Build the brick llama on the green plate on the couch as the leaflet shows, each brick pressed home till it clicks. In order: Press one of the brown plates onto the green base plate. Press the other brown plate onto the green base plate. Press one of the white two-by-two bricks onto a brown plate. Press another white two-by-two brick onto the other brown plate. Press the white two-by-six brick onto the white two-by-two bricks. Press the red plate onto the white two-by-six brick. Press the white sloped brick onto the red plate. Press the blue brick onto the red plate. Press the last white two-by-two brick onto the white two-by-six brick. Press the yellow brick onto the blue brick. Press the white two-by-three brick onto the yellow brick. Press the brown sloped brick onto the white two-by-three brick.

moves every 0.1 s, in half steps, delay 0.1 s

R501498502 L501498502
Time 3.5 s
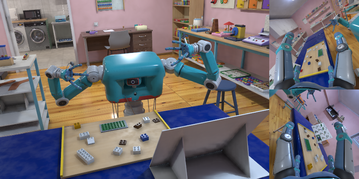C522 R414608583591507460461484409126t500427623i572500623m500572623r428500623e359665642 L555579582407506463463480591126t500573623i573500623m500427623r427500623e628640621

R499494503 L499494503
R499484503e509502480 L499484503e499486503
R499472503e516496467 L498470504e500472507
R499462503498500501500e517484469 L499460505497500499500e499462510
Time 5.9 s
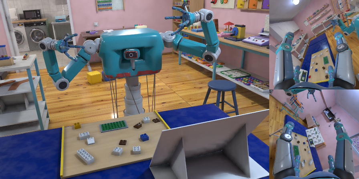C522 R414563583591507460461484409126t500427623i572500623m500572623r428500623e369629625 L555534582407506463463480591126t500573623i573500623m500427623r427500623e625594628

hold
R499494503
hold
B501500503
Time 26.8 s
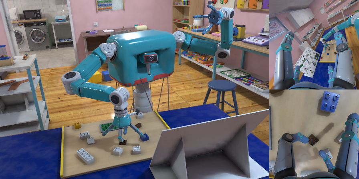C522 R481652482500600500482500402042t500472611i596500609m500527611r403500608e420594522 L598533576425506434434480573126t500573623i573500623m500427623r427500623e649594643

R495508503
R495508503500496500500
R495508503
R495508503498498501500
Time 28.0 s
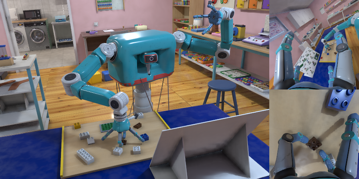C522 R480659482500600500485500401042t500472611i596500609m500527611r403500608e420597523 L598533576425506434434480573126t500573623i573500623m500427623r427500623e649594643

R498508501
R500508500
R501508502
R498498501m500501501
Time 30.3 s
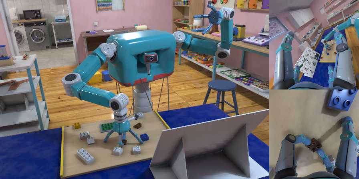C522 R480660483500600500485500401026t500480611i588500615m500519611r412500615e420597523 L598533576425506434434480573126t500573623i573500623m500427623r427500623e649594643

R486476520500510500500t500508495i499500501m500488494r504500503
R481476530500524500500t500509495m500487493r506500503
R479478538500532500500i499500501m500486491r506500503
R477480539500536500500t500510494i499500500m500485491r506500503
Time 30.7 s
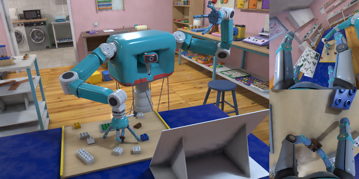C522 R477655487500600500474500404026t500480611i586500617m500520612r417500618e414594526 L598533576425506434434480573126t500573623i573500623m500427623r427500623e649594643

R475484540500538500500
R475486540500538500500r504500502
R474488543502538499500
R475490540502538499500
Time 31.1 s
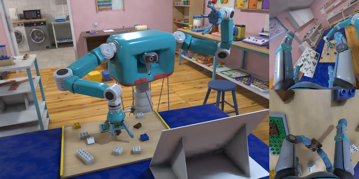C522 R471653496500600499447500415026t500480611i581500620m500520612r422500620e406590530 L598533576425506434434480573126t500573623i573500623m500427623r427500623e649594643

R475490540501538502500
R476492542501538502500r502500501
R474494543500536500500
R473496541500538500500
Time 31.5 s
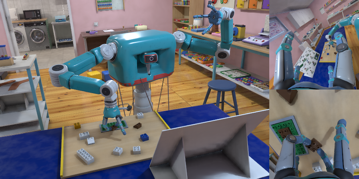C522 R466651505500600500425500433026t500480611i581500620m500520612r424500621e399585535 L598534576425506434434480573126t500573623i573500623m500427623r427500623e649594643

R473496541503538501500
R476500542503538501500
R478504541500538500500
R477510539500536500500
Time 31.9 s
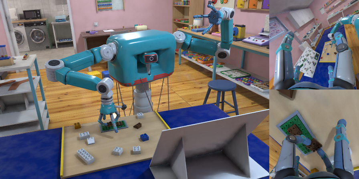C522 R460652515500600500408500461026t500480611i581500620m500520612r425500622e394580540 L598533576425506434434480573126t500573623i573500623m500427623r427500623e649594643

R481514527500528500500
R490514515500516500500
R495510508
hold
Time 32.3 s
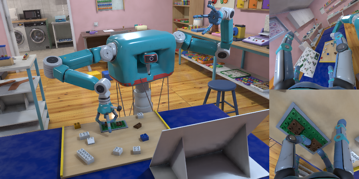C522 R458655519500600500403500474026t500480611i581500620m500520612r425500622e392578542 L598533576425506434434480573126t500573623i573500623m500427623r427500623e649594643

R499498503500500500500
hold
R500498500
hold
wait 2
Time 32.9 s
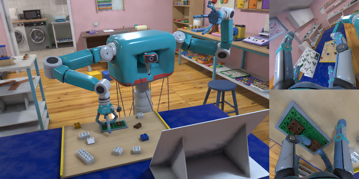C522 R458655519500600500403500474026t500480611i581500620m500520612r425500622e392579542 L598533576425506434434480573126t500573623i573500623m500427623r427500623e649594643

R498502501495498503500
R498508501491498505500
R498510501
R498508501
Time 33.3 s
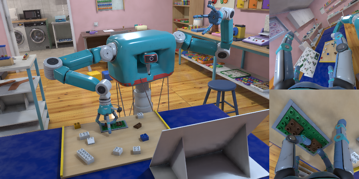C522 R457657519498600496404497473026t500480611i581500620m500520612r425500622e392580542 L598533576425506434434480573126t500573623i573500623m500427623r427500623e649594643

R498508501
R498510501
R498514501
R498518501
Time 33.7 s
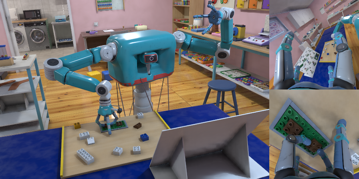C522 R457658519498600496404497473027t500481610i581500620m500521611r425500622e392581542 L598533577425506434434480573126t500573623i573500623m500427623r427500623e649594643

R498520501t500509496m500484491
R498520501
R498520501
hold
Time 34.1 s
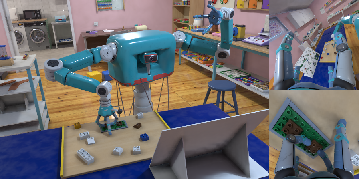C522 R458659519498600497404497473027t500481610i581500620m500521610r423500621e393582541 L598534577425506434434480573126t500573623i573500623m500427623r427500623e649594643

hold
R497516502498500501500
hold
hold
R497506502t500507497i503500498m500487494r501500501
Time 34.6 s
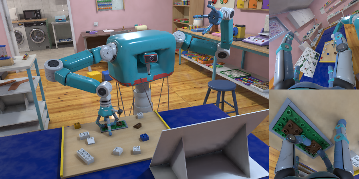C522 R458659519498600497404497473027t500481610i581500620m500521610r423500621e393583541 L598534577425506434434480573126t500573623i573500623m500427623r427500623e649594643

R497500502t500502499i501500499m500495498
R498498504t500499500i501500500m500501500r499500500
Rt500498500m500502500r500500499
R498498501t500496500m500504500r499500499
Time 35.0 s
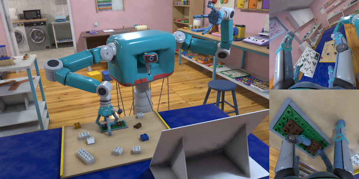C522 R457658519497600497404497473030t500479610i580500620m500522611r424500621e393582541 L598533576425506434434480573126t500573623i573500623m500427623r427500623e649594643

R498496501t500496500m500504500
R498490501i503500498m500504500r497500499
R499484503t500498500r496500498
R500480500t500498500i508500495r491500495
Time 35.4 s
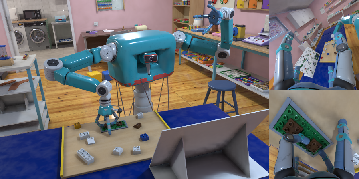C522 R457657520497600496404497473037t500476610i583500619m500526611r421500620e392581541 L598533576425506434434480573126t500573623i573500623m500427623r427500623e649594643

R500482500t500505501i514500489m500496500r482500488
R500488500505500497500m500490500
R500494500506500494500i508500493m500493501
R500498500504500495500t500503500m500495500r496500497
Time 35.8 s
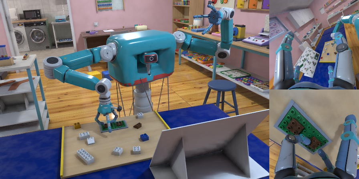C522 R457655519500600499404499473026t500480611i595500610m500520611r405500609e392578542 L598533576425506434434480573126t500573623i573500623m500427623r427500623e649594643

R498498501t500503500m500496500
Rm500497500
Rt500500499m500497499
Rt500502498i498500502m500494497r502500502
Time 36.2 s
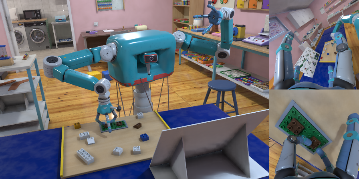C522 R457655519500600500404500473020t500483611i596500608m500516611r403500608e392578542 L598533576425506434434480573126t500573623i573500623m500427623r427500623e649594643

Rt500501500i501500500m500498499r501500500
Rt500503499i498500502m500496498r501500501
R500502500t500500501i501500499m500503501r499500499
R501508502t500500501r497500497
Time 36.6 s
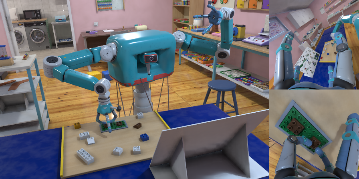C522 R457655519500600500404500473016t500484610i595500609m500514610r405500610e392578542 L598533576425506434434480573126t500573623i573500623m500427623r427500623e649594643

R499510503r498500498
R498508501r498500498
R498506501
R498508501m500501502
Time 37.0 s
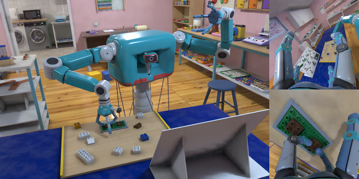C522 R457657519500600499404500473018t500484611i596500608m500515609r406500610e392580542 L598533577425506434434480573126t500573623i573500623m500427623r427500623e649594643

R500510500
R500512500m500502503
R501514502
R501516502m500503504r498500498
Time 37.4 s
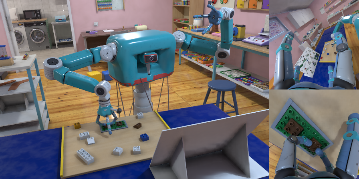C522 R457658519500600499404500473018t500484610i596500608m500515608r406500610e392580542 L598533577425506434434480573126t500573623i573500623m500427623r427500623e649594643

R498520501t500502499i498500502m500499502r499500499
R500520500t500504498i496500504m500496501r502500501
R500522500t500505498i495500504m500495501r504500504
R499524498i495500504r506500504
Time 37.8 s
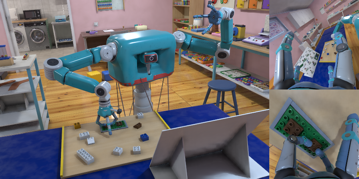C522 R458659520501600499404500473015t500485608i594500611m500513604r409500613e392581542 L598533577425506434434480573126t500573623i573500623m500427623r427500623e649594643

R499498498i495500504r505500503
Ri495500504r505500503
Ri494500504r506500504
R499502498t500503499i494500504m500498501r506500503
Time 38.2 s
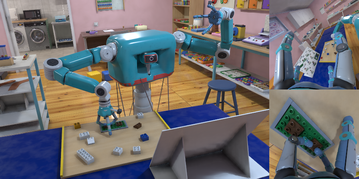C522 R457658520500600499404500473010t500487609i588500615m500510606r415500617e392581542 L598533577425506434434480573126t500573623i573500623m500427623r427500623e649594643

Ri494500504r506500503
Ri494500503r505500503
Rt500502499i496500502m500500502
R497498499t500496501i503500498m500507504r495500497
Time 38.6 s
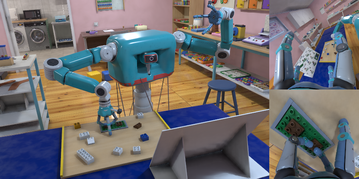C522 R458658520500600500404500473007t500487609i580500620m500508605r421500620e392581542 L598533577425506434434480573126t500573623i573500623m500427623r427500623e649594643

Rt500489503i511500493m500515506r489500493
R497498499t500486502i513500491m500519505r487500492
Rt500489501i511500492m500519505r489500492
R498498501t500494500i507500494m500517504r491500493
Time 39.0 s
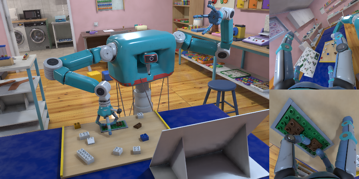C522 R457658520500600499404500473035t500475611i592500612m500523610r409500613e392581542 L598533576425506434434480573126t500573623i573500623m500427623r427500623e649594643

Rm500507502
Rm500501500
R500496500i502500498m500498500
Ri502500498
Ri502500498
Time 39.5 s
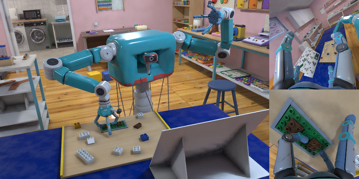C522 R457658519500600500404500473043t500472611i593500612m500529611r403500608e392580542 L598533576425506434434480573126t500573623i573500623m500427623r427500623e649594643

R500496500m500499500
R500490500i502500498
R499480503i502500498
R499466503i502500498
R498460501
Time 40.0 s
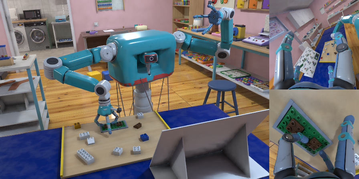C522 R457655520500600500404500473042t500472611i591500613m500528611r403500608e392577542 L598533576425506434434480573126t500573623i573500623m500427623r427500623e649594643

R500464500
R501472502
R500478500
R498484501
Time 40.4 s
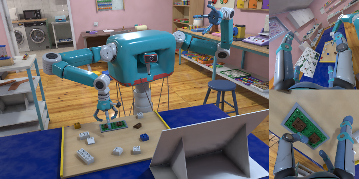C522 R457648519500600499404500473042t500472611i590500614m500528611r403500608e392572542 L598533576425506434434480573126t500573623i573500623m500427623r427500623e649594643

hold
hold
hold
hold
Ri508500493
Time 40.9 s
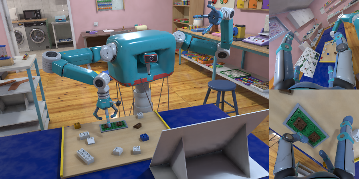C522 R457647520500600500404500473042t500472611i590500614m500528611r403500608e392571543 L598533576425506434434480573126t500573623i573500623m500427623r427500623e649594643

Rt500496503i505500495m500504503r503500502
Rt500486510i498500501m500516511r509500507
Rt500470513i487500508m500532513r517500511
Rt500462509i482500510m500538509r520500512
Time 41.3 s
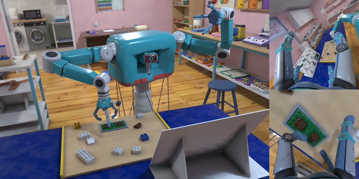C522 R457647520500600500404500473070t500459621i587500616m500542621r411500614e392571543 L598533576425506434434480573126t500573623i573500623m500427623r427500623e649594643

Ri486500507m500527503r516500509
Rt500482499i493500503m500517499
Rt500493498i499500499m500507498
Ri502500498
